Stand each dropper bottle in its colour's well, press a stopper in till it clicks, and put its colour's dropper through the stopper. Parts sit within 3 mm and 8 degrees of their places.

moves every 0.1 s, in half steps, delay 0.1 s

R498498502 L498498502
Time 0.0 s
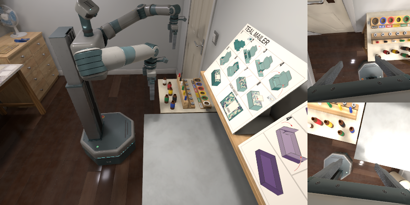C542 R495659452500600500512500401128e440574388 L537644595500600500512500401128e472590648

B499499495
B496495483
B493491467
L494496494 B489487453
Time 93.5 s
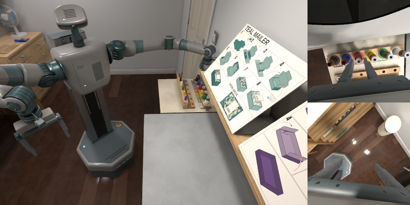C542 R386659356500600500428500431128e303574361 L595691529500600500504500400039e527630581

L432500537
L423528543
L415552547
L415564547
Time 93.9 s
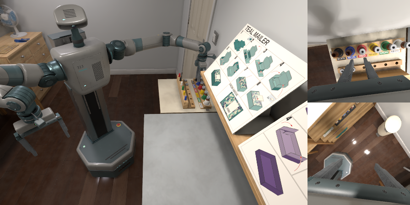C542 R386659356500600500428500431128e303574361 L584692535500600501504501400039e519626593

L421568543
L432566537
L452556523498500500500
L474544512
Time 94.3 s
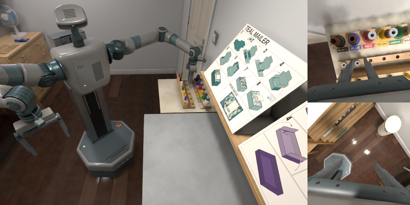C542 R386659356500600500428500431128e303574361 L571704543500600501504501400039e512621602

L490526504
L496510502
hold
hold
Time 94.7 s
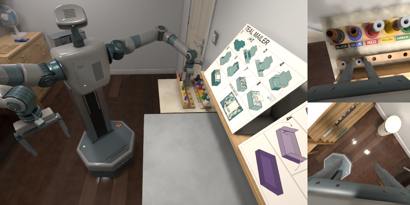C542 R386659356500600500428500431128e303574361 L569709543500600500504500400039e511620602

hold
L498498500500500500461
hold
hold
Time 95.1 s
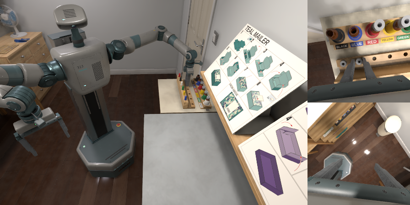C542 R386659356500600500428500431128e303574361 L569709544500600500504500400024e511620602

hold
L498494500
L500476500
L506454500
L528434502
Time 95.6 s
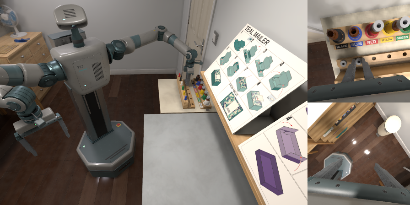C542 R386659356500600500428500431128e303574361 L570706544500600500504500400024e511620603

L558424501
L584424501
L600432501
L600448501
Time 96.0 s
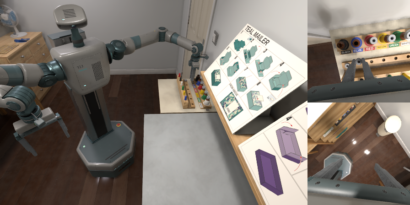C542 R386659356500600500428500431128e303574361 L583693544499600499504499400024e516624597

L590464503
L560484503
L532498502
L510506502
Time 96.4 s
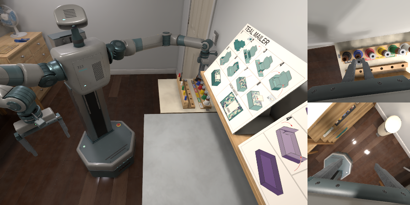C542 R386659356500600500428500431128e303574361 L595690544499600500504500400024e523628588

L502506502
L498504502
L498502500
L498502500
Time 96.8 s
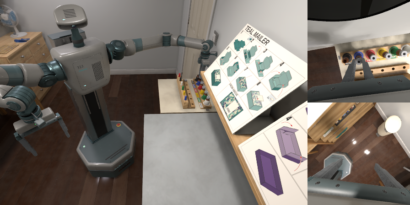C542 R386659356500600500428500431128e303574361 L596691544500600500504500400024e523628588

L498500500
hold
hold
L498502502
L498510502
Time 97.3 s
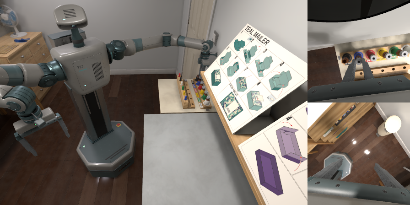C542 R386659356500600500428500431128e303574361 L596691544500600500504500400024e523628588

L498520502
L496530502
L496534500e504502498
L498534500e502500498
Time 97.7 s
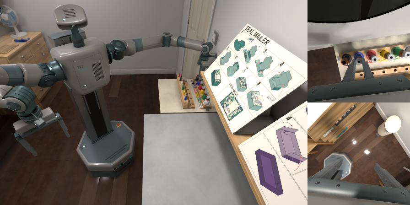C542 R386659356500600500428500431128e303574361 L596694544501600500504500400024e522628588

L498536500
L498532500
L498512500
L498492500
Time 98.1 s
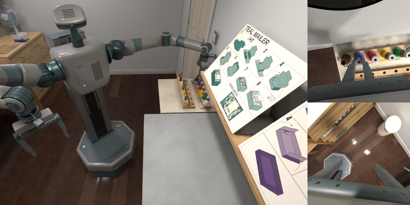C542 R386659356500600500428500431128e303574361 L595696544501600500504500400024e522628588

L498480500
L498472502
L496474502
hold
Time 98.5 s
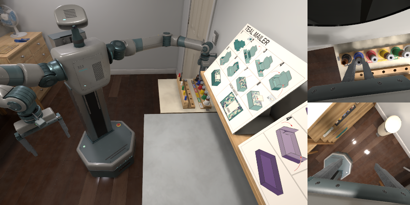C542 R386659356500600500428500431128e303574361 L596693544500600500504500400024e522628588

hold
hold
hold
hold
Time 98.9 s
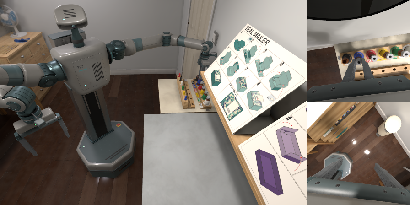C542 R386659356500600500428500431128e303574361 L596693544500600500504500400024e522628588

hold
L498510498
L500522498
L500524498
L498514500500500500515
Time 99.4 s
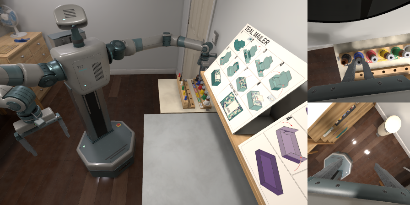C542 R386659356500600500428500431128e303574361 L596696544500600500504500400024e523628588

hold
hold
hold
L498492500
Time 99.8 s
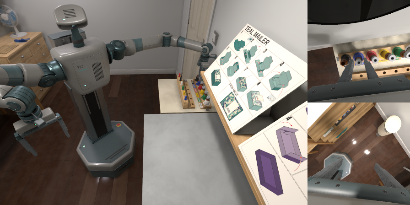C542 R386659356500600500428500431128e303574361 L596696544500600500504500400039e523628588

L492470502
L486450506
L470450516
L452468525
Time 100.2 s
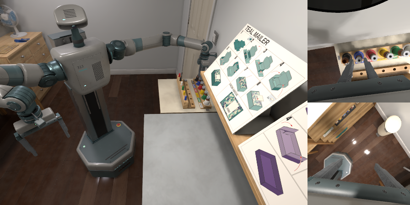C542 R386659356500600500428500431128e303574361 L594690545500600500504500400039e521627590

L434500537
L423528543
L417550545
L413564545
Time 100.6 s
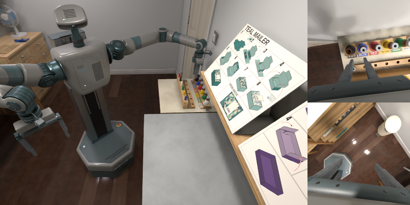C542 R386659356500600500428500431128e303574361 L582694552501600500504500400039e512621601

L421568543
L430566537
L454556525e478494520
L474542512e490500508
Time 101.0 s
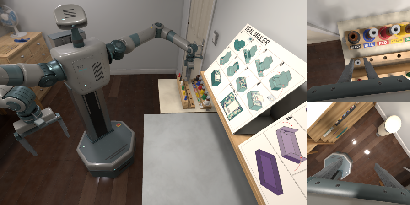C542 R386659356500600500428500431128e303574361 L570706558500600500504500400039e504616608

L490524504e498506502
hold
hold
hold
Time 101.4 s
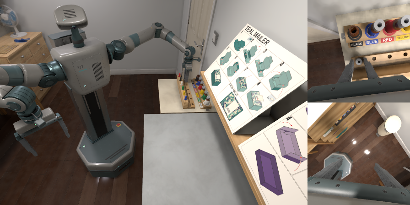C542 R386659356500600500428500431128e303575361 L569709559500600500504500400039e504616609

L498498500
hold
hold
hold
L498498498
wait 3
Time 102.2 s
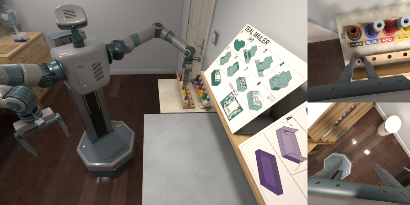C542 R386659356500600500428500431128e303575361 L569709559500600500504500400039e504617608

L498498500500500500461
hold
hold
hold
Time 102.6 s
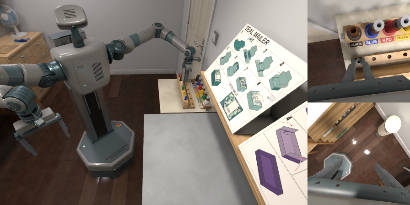C542 R386659356500600500428500431128e303575361 L569709559500600500504500400024e504617608

L498494500
L500476500
L506454502
L530434502
L556426501
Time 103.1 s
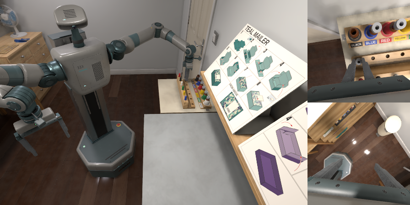C542 R386659356500600500428500431128e303575361 L571703559500600500504500400024e504616609

L584426501
L600432503
L600448503
L590464503
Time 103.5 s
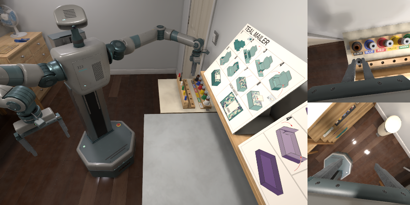C542 R386659356500600500428500431128e303575361 L587691559499600499504499400024e513622601

L562482503
L532496502
L510504502
L502506502
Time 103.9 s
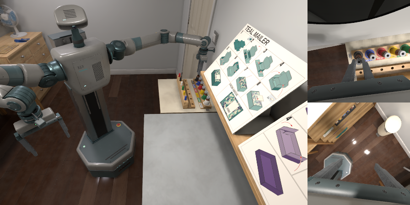C542 R386659356500600500428500431128e303575361 L595690559500600500504500400024e518625595

L498506502
L498504500
hold
hold
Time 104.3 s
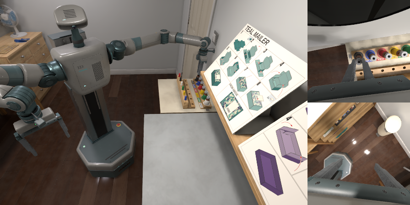C542 R386659356500600500428500431128e303575361 L595691559500600500504500400024e518625595

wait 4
L496496502
hold
hold
hold
L498502500
L500510498
L500522498
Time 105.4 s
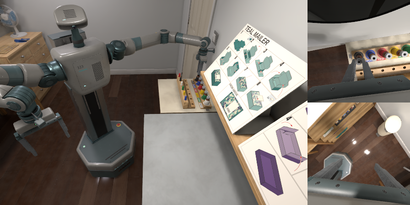C542 R386659356500600500428500431128e303575361 L595691560500600500504500400024e518625595

L498530500
L498534500
L496532500
L496534500
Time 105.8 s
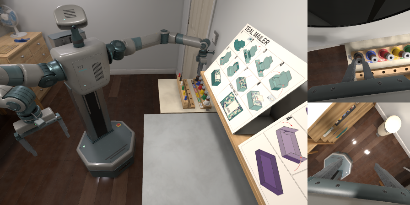C542 R386659356500600500428500431128e303574361 L595694559501600500504500400024e518625595

L498532500
L498512500
L498492500
L498480500
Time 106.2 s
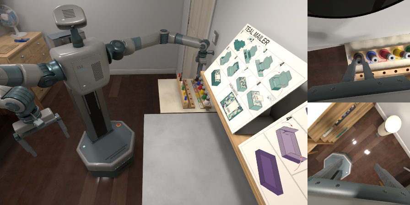C542 R386659356500600500428500431128e303575361 L595696559501600500504500400024e518626595

L498474500
L496474500
hold
L496492500
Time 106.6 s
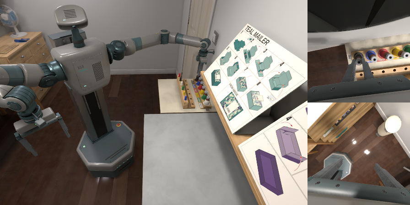C542 R386659356500600500428500431128e303575361 L595693559500600500504500400024e518625595

hold
hold
L498510502
L498522502
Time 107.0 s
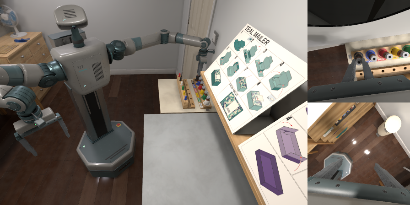C542 R386659356500600500428500431128e303575361 L595693559500600500504500400024e518625595

L498522502
L496512500500500500515
L496504500
hold
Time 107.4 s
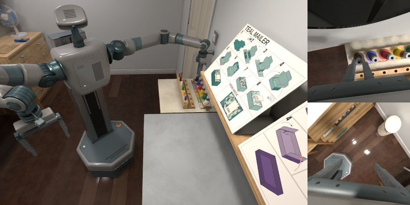C542 R386659356500600500428500431128e303575361 L595696560500600500504500400039e518625595

hold
L492496500
L466494498
L432494499
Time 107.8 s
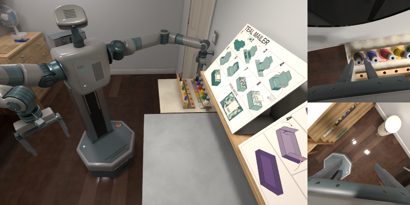C542 R386659356500600500428500431128e303575361 L595696560500600500504500400039e517625596

L398494497
L374494496
L362494494e427452567
L360494494
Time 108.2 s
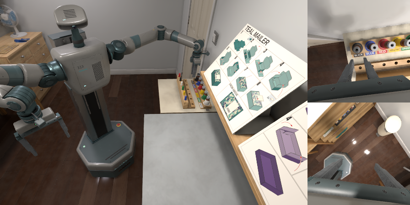C542 R386659356500600500428500431128e303574361 L578696559501600501504501400039e505616607

L372494494
L388494497
L424498497
L460502498
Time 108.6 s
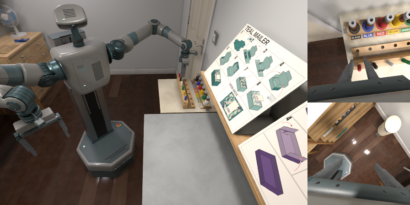C542 R386659356500600500428500431128e303574361 L556695558501600500504500400039e495610615

hold
L496502500
hold
hold
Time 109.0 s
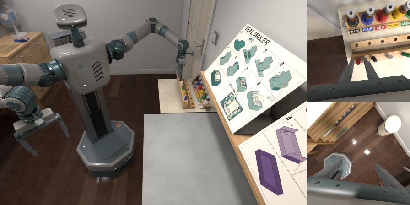C542 R386659356500600500428500431128e303574361 L554696558500600500504500400039e494609616

hold
L498498500500500498473
L498498500
hold
hold
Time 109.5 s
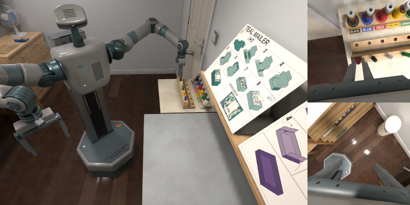C542 R386659356500600500428500431128e303574361 L553696558500600500504500400014e494609616

L498484502
L498460502
L498436500
L498420500
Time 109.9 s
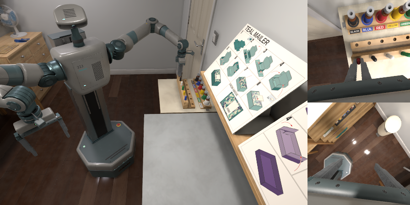C542 R386659356500600500428500431128e303574361 L554692558500600500504500400014e493608616

L500420498
L506428496e506506496
L522444484
L542458470
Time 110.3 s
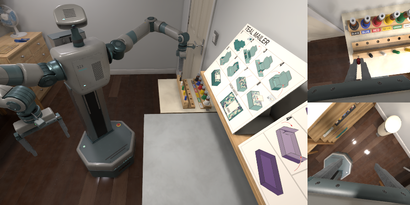C542 R386659356500600500428500431128e303574361 L554679558501600500504500400014e493609616

L565470453
L585478441
L597486431
L603492427
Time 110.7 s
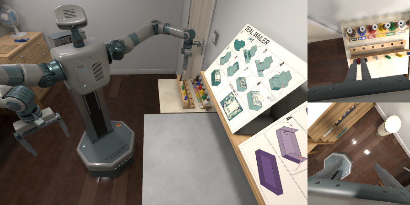C542 R386659356500600500428500431128e303574361 L566674549500600500504500400014e507616606

L605496425
L603498427e591562389
L595500431e579550389
L583502439e565536397
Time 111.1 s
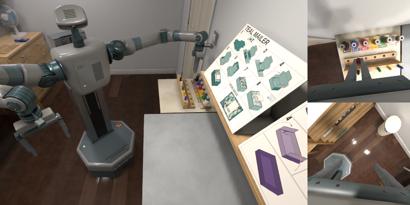C542 R386659356500600500428500431128e303574361 L585674536499600499504499400014e523627587

L563502455e549520417
L540502474
L518500490
hold
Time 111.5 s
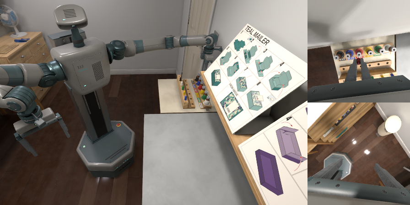C542 R386659356500600500428500431128e303574361 L596675529499600500504500400014e529630577

hold
hold
hold
hold
L496510500
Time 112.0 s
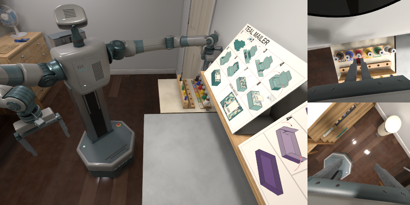C542 R386659356500600500428500431128e303574361 L596675528500600500504500400014e529630577

L496524500
L496546500
L496560502
L496560500
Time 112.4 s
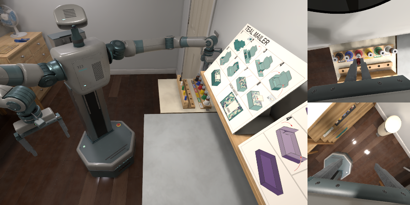C542 R386659356500600500428500431128e303574361 L596680528501600500504500400014e528631578

L496552500
L498536500
L498522500
L498512500500500500500
